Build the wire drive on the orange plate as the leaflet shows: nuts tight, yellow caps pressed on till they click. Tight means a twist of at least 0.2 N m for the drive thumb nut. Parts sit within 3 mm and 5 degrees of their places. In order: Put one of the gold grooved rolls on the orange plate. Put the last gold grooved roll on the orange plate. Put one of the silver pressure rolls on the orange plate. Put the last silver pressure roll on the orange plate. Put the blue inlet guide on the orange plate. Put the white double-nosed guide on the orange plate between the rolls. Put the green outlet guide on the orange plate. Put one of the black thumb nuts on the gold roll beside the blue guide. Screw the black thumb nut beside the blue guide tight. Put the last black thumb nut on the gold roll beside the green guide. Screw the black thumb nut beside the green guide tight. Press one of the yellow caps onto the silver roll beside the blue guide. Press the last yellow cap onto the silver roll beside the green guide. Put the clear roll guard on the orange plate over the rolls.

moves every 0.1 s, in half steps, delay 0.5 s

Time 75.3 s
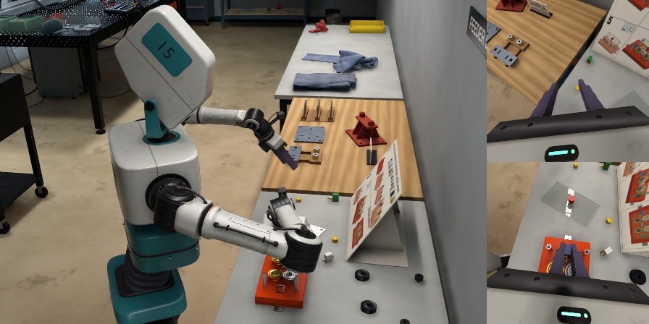C525 R529749621511582555598500481015e528678510 L538726723550582529550500414054e431672723

R500508500
R500508500
R500506500
hold
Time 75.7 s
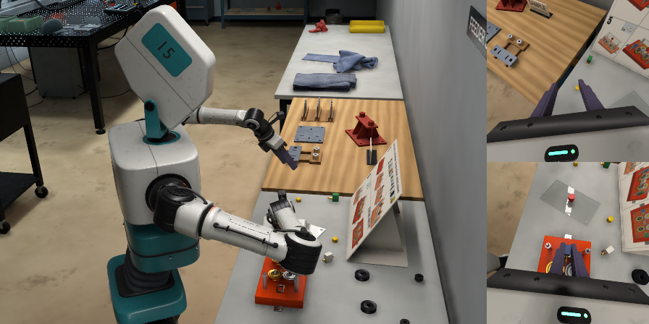C525 R529750621511582556598500481015e528679511 L538726723550582529550500414054e431672723

hold
R500504500500500500519
hold
hold
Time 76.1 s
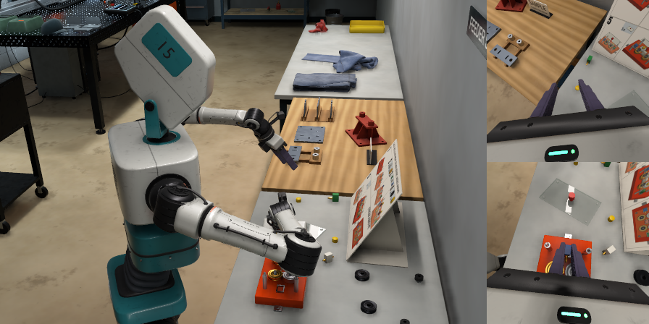C525 R529751621511582556598500481015e527680511 L537726723550582529550500414054e431672723

hold
hold
hold
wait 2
R499476498e504480499
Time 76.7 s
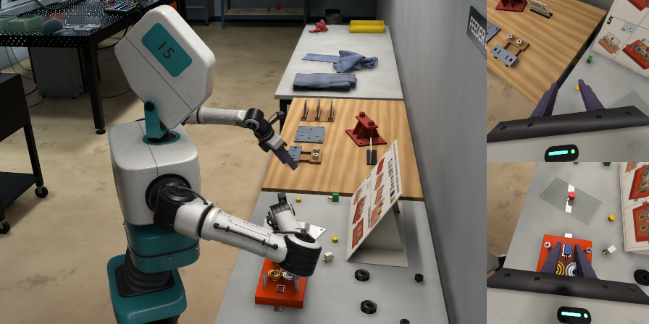C525 R529752621511582556598500481034e527680511 L538726723550582529550500414054e431672723

R500448497
R502430496500502500500
R508422497500506500500
R522428496500516500500
R533442497498526501500
R542472498498532501500
